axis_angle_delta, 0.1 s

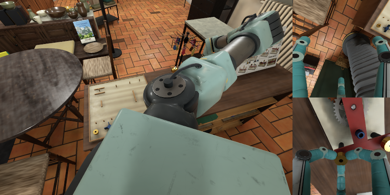R -88 -745 86, 0 0 -100, -17 -99 0, 21, tips 0 -19 131, 15 9 131, -16 9 132. L 488 56 375, 0 0 -100, 0 -100 0, 142, tips 0 82 147, 71 -41 147, -71 -41 147. Base. Head -71 53. Camera 47 -72 654, 19 -57 -80, -95 -33 0

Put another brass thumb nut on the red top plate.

right position: 0.0 0.0 -0.1; rotation: 0.00 0.01 -1.00 10.5; gripper: 0.6; thumb: 0.0 0.6 -0.3; index: -1.0 -0.5 -0.6; middle: 1.0 -0.4 -0.6
left position: 0.0 0.0 0.0; rotation: -0.59 -0.81 0.02 0.1
base: 0.0 0.0 0.0
